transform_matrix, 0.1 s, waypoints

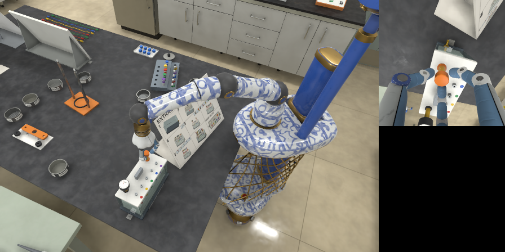R 680 76 1000, 1 0 -100, -56 83 0, 32, tips 0 -24 147, 21 12 147, -21 12 146. Base. Camera 703 685 1924, -21 -59 -78, -96 29 4
matrix: -0.826 -0.563 0.009 0.680 -0.563 0.826 0.002 0.076 -0.009 -0.004 -1.000 1.000; gripper: 0.032; thumb: 0.000 -0.024 0.147; index: 0.021 0.012 0.147; middle: -0.021 0.012 0.146
base: 0.000 0.000 0.000

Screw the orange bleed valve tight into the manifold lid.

matrix: -0.830 -0.557 0.010 0.680 -0.557 0.830 0.002 0.076 -0.009 -0.004 -1.000 1.000; gripper: 0.026; thumb: 0.000 -0.020 0.147; index: 0.018 0.010 0.147; middle: -0.018 0.010 0.146
